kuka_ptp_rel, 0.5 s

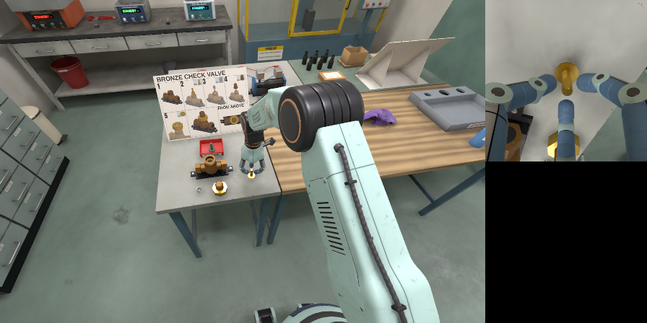R joints -11 47 82 -2 45 -162, 559 110 850, -1 0 -100, -99 10 1, 24, tips 0 -20 146, 18 10 146, -17 10 147. Torso joints 288. Camera 48 202 1534, 63 -7 -77, -11 -99 0

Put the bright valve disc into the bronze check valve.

PTP_REL {A1 0.03, A2 0.86, A3 -0.27, A4 -0.01, A5 -0.58, A6 -0.01}
GRIP(9.6)
SET_thumb({thumb_x 0.0, thumb_y 6.4, thumb_z 0.0})
SET_index({index_x -4.8, index_y -2.6, index_z 0.1})
SET_middle({middle_x 5.7, middle_y -4.1, middle_z 0.1})
